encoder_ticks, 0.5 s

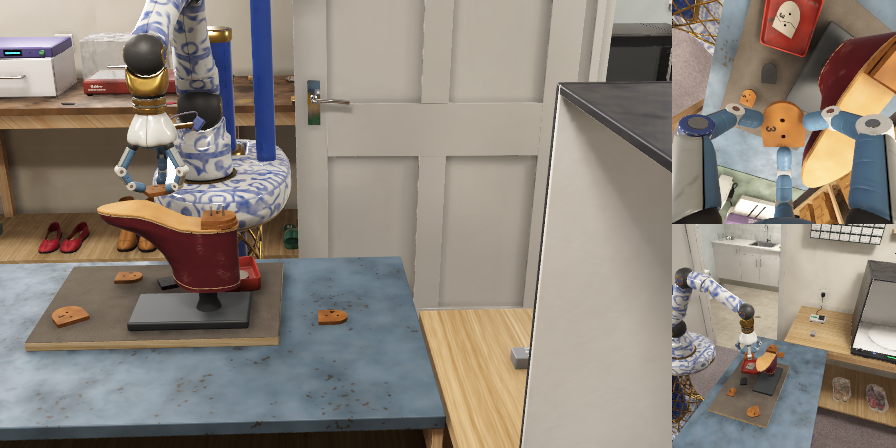R joints -1 20 -8 95 3 65 -3, 515 -37 240, 0 0 -100, 100 -7 0, 46, tips 0 -33 135, 27 16 133, -25 15 132. Torso joints 588. Base. Camera 1903 213 721, -93 6 -37, 6 100 0
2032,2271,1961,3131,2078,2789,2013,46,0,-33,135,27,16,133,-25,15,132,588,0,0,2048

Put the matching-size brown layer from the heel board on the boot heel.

1937,2412,1937,2837,2109,2943,2388,31,0,-28,133,19,11,129,-18,12,129,588,0,0,2048
